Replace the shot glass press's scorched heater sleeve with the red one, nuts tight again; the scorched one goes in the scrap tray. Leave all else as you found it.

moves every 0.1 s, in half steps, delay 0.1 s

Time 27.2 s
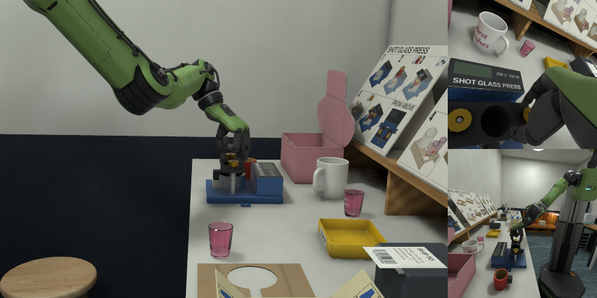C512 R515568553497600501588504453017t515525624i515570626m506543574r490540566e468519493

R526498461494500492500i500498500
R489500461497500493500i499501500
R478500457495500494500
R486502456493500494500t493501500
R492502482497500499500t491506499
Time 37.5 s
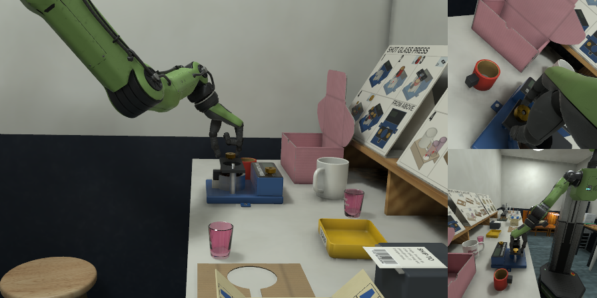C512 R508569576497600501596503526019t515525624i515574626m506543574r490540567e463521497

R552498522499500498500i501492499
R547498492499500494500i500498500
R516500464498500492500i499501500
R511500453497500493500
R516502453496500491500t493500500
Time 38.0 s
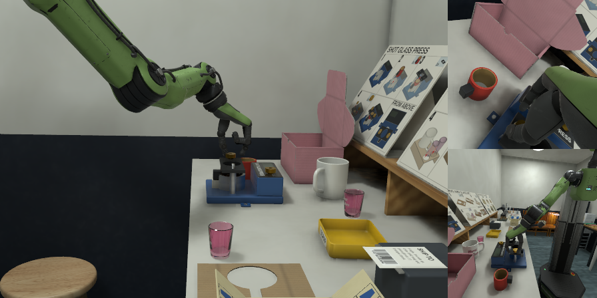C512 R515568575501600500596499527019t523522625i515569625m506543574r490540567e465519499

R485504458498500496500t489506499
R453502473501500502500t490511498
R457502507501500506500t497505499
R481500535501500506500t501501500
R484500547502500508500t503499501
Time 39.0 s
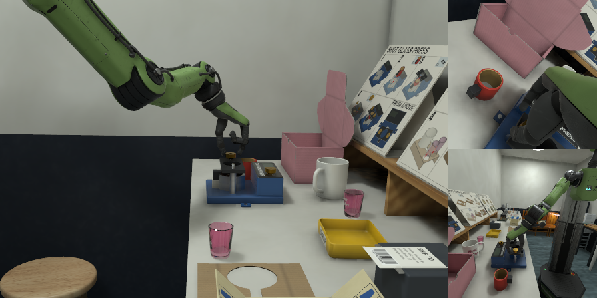C512 R514568579498600500596502527016t515524624i515567625m506543574r490540567e464519502

R511500453497500493500
R518502452496500491500t494501500
R486504460498500496500t490506499
R451502474501500502500t492511499
R457500507501500506500t498504499
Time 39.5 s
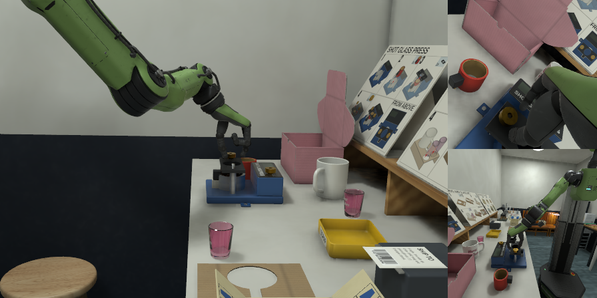C512 R511569568502600499596498526017t513524624i515569625m506543574r490540567e466521490

R482498537501500506500t501501500
R485498549503500507500
R480500547504500509500i501495500
R514502535502500504500t501499500i501491499
R551500520499498498500
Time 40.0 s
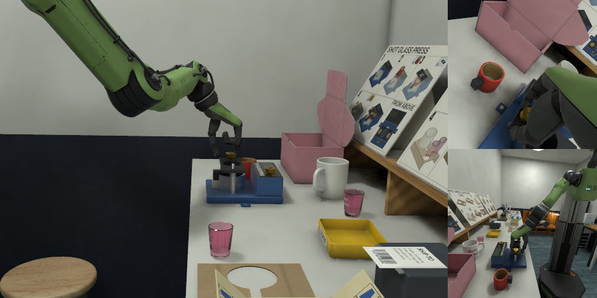C512 R509569578496600501597503526017t514525624i515570626m506543574r490540567e463520499

R547498492497500495500i500498500
R517500466497500493500i500501500
R512500455498500490500
R516500453496500491500
R485502458498500496500t490507499
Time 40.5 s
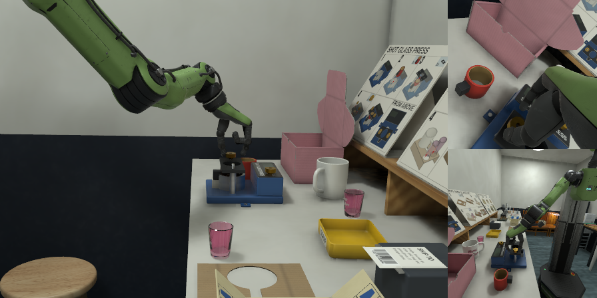C512 R516568572503600499596498526025t520516625i515569625m506543574r490540567e467519495

R451502474501500502500t492511499
R457502507503500505500t498504499
R482500537502500508500t501500500
R485500549502500508500
R480500547503498507500t502499501i501495500
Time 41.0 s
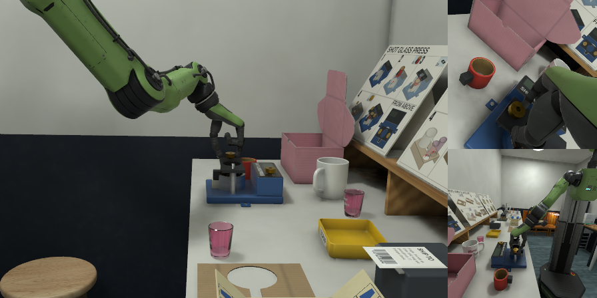C512 R509568573498600500597502526020t514525624i514576626m506543574r490540567e464521495

R512500536i501491499
R551500520499500498500t501500500
R547498492497500495500i500499500
R517500466498500492500
R512500455498500492500
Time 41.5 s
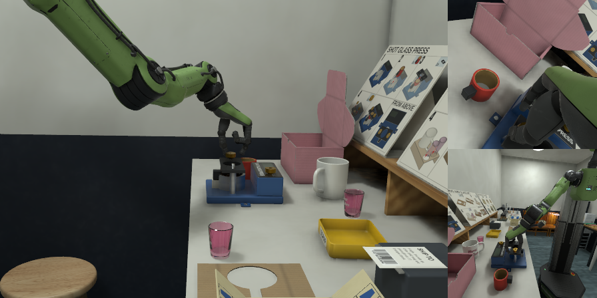C512 R515568577499600500596501526017t519524625i515569625m506543574r490540567e465518501

R516500453496500491500t493501500
R485502458497500497500t489507499
R453502473501500502500t491511499
R457502507503500505500t498504499
R482500537502500508500t502500500
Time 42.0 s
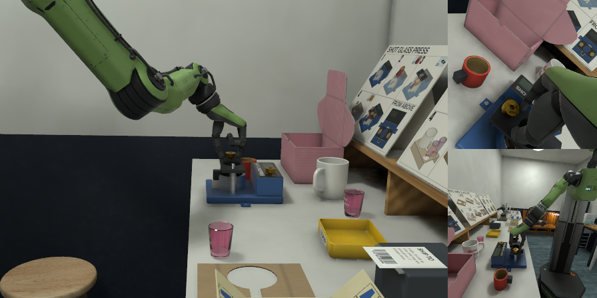C512 R510568569501600500597499526016t512526624i515570626m506543574r490540567e465522490

R485500549502500508500
R480500547503498507500
R512500536i502492499
R551498520499500498500i501492499
R547498492497500495500i500498500
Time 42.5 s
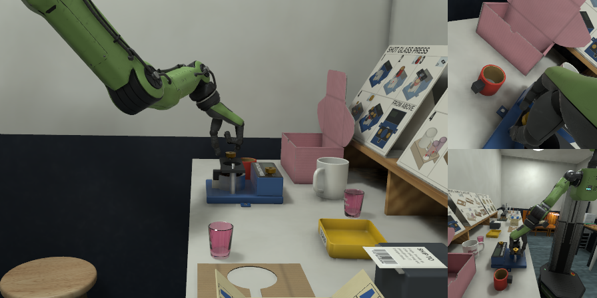C512 R511568578497600501596503526017t515525624i515569625m506543574r490540567e463520499

R517500466498500492500i499500500
R512500455498500492500
R519502456496500491500t494501500i500501500
R505504478497500497500t489506499
R484504503500500504500t490512498
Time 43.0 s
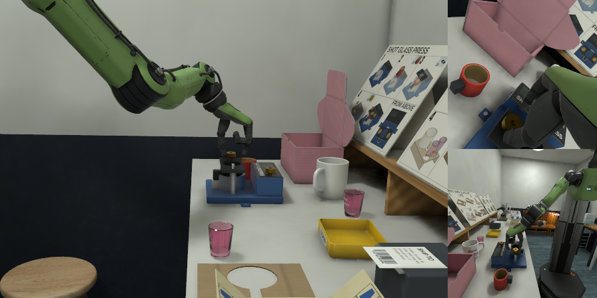C512 R516568571503600499596498526023t516518625i515569625m506543574r490540567e467519494

R476502515503500505500t495511498
R480498514
R486496509t502506499
Rt503504500
Rt504502500
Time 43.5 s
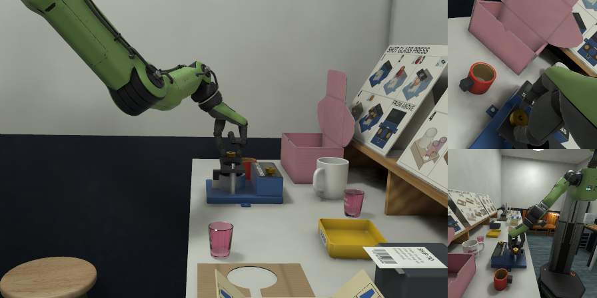C512 R512568573500600500596500526013t511528623i515569625m506543574r490540567e465520495

R501502502500500500500t504501501
Rt504500500
Rt504500500
R501500497
R505500482498500496500t503500500
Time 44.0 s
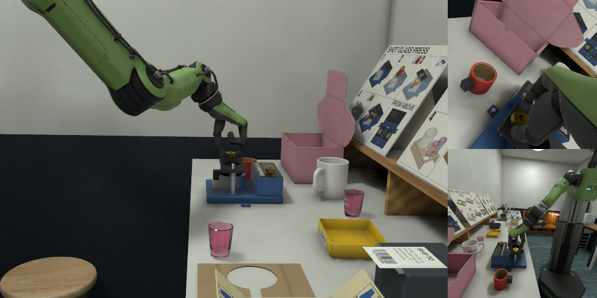C512 R512568574500600500596500526015t515526624i515569625m506543574r490540567e465520496

R505500469497502495500
R488502470499502498500t501499500
R471500485t499499500
R479500512500500504500t498498500
R494500536501500506500
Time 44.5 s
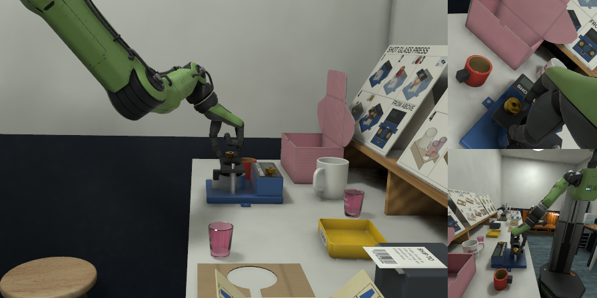C512 R509568568501600499597499526017t517525624i515570626m506543574r490540567e466522490

R488500550503500507500
R481500549504498509500i501495499
R514500535502498504500i502491499
R553500519499500498500i501493499
R547498492499500494500i500499500
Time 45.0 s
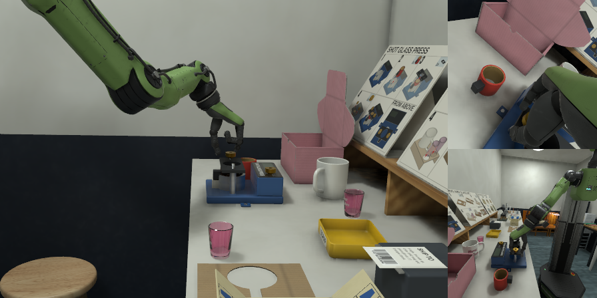C512 R513568579497600500597502525017t515524624i516568625m506543574r490540567e464519502

R515500466498500492500
R509500454497500493500t498501500
R514500454496500491500t493502500
R486502460498500496500t490507499
R453504473501500502500t492511499
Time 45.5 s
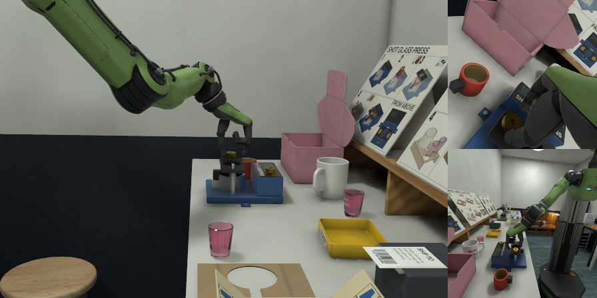C512 R515568570503600499597497526019t515522625i515569625m506543574r490540567e467520492

R456504505501500506500t498504499
R482498537501500506500t501500500
R485498549503500507500
R481500549503498507500
R513500538t501499500i501492499
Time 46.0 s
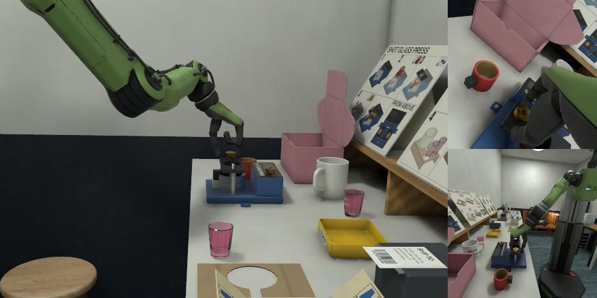C512 R508568576497600501597503525019t514525624i515574626m506543574r490540567e463521497

R550498523499500498500i501492499
R546498490499500494500i500498500
R516500464498500492500i500501500
R511500453496500491500i500501500
R516502453496500491500
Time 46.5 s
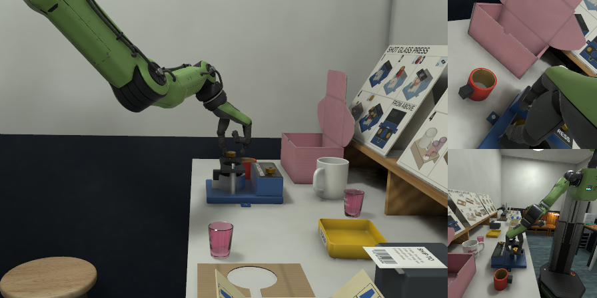C512 R515568575500600500597500526020t522522625i515569625m506543574r490540567e465519499

R486504460498500496500t490507499
R452502476501500502500t492511499
R457502507501500506500t498504499
R481498535501500506500t501500500
R483498550503500507500
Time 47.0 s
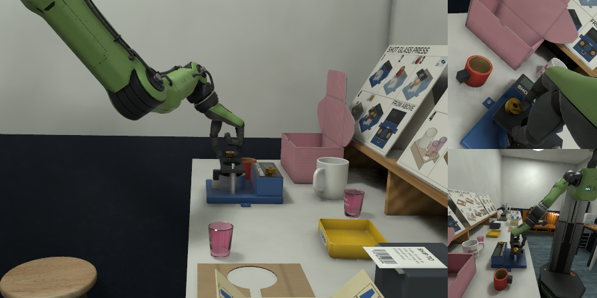C512 R510568569500600499597500525016t513526624i514571625m506543574r490540567e465521490

R481500549504498509500t502499501
R515502537502498504500i501491499
R551500520499500498500t501500500
R546498490499500494500i500499500
R517500466498500492500
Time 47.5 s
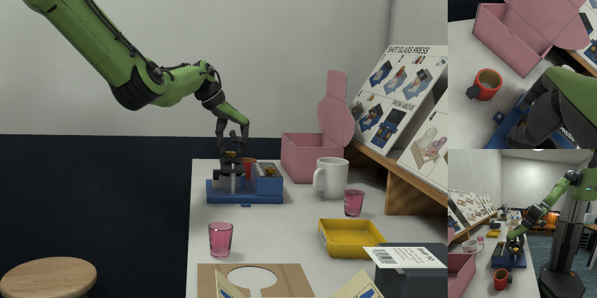C512 R515568578498600500597501526017t516524624i515568625m506543574r490540567e465518501

R512500455497500493500
R520500458496500491500t494503499
R505502482498500496500t493508499
R482502508502500504500t497511499
R472500520503500505500
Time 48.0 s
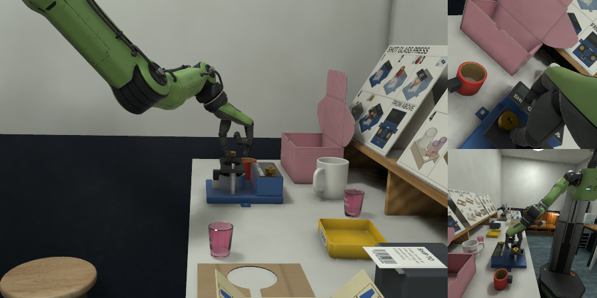C512 R516568571502600499597498526019t512523624i515569625m506543574r490540567e467519494

R478498515502500504500t502505499
R490498507
Rt503503500
hold
Rt503502500
